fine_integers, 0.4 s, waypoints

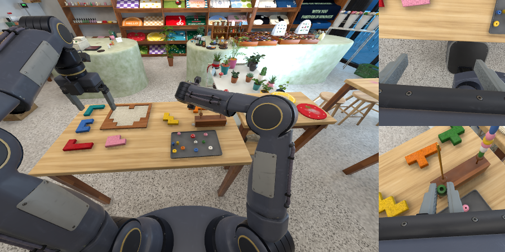R 638 -53 237, 64 -30 -71, -42 -91 0, 16. L 433 342 377, 0 0 -100, 0 -100 0, 110. Camera 53 0 670, 69 -1 -73, -1 -100 0
63791,-5337,23688,26969,-5955,11044,1556,43302,34224,37708,31410,2,-26,11000

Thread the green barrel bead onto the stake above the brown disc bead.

68783,-7530,28480,26950,-5944,11106,871,43299,34209,37715,31417,1,-15,11000
